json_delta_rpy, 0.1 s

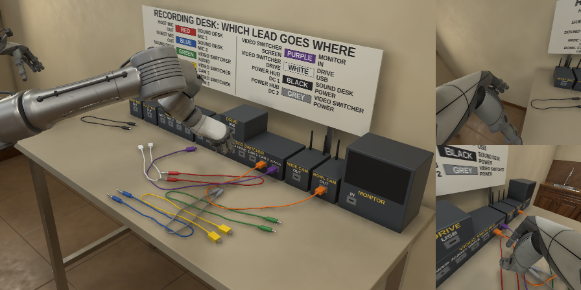R 709 -361 968, 42 12 -90, 29 -96 1, 15, tips 15 29 134, 16 73 136, 7 47 80, -11 43 71. L 501 438 1093, 27 -33 -91, -77 -64 0, 104, tips 9 10 133, 25 -112 135, 6 -113 135, -11 -113 131. Base. Camera -207 -1187 1609, 65 61 -45, 68 -73 0

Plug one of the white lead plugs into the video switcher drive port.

{"right": {"position": {"x": -6.9, "y": 18.4, "z": 2.5}, "rotation": {"roll": 0.1, "pitch": -0.1, "yaw": 2.8}}}
